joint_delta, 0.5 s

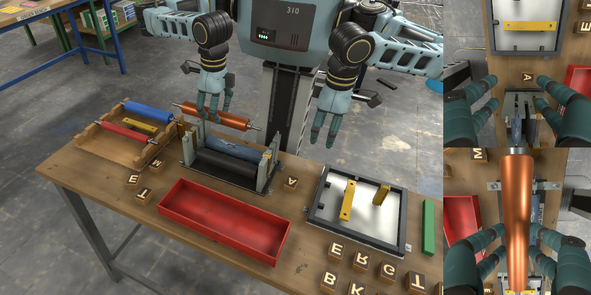R joints 91 22 -80 92 -89 100 69, 468 -42 1011, 0 0 -100, -100 -2 0, 27, tips 18 -21 130, 19 22 131, -19 22 131, -19 -22 131. L joints 84 61 -71 117 -87 104 57, 420 236 1011, 0 0 -100, 100 2 0, 51, tips 19 33 131, 19 -34 131, -19 -34 131, -19 33 131. Torso joints 679. Base. Camera 1025 273 1469, -65 -35 -67, -46 89 -1

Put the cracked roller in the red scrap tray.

R490663508494489507329485t500533482i500451463m500451463r500549463 L503497502501503504504501t500501500i500500500m500500500r500500500 B500500500
